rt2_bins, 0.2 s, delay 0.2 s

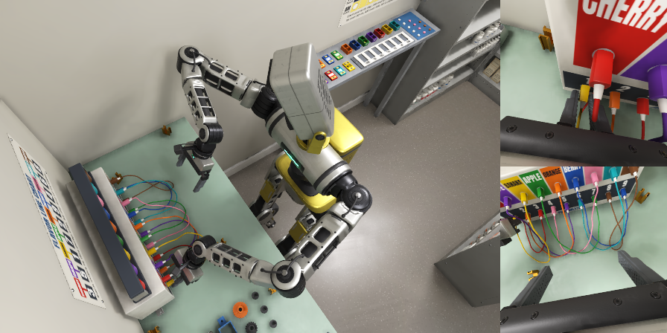R 396 -190 222, 50 0 -87, 0 -100 0, 110. L 611 55 63, 65 0 -76, 0 -100 0, 18. Base. Camera 561 346 1277, -31 -37 -88, -83 56 5

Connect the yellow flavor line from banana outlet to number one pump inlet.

0 128 128 128 128 128 128 1 127 128 129 128 128 128 197 128 128 128
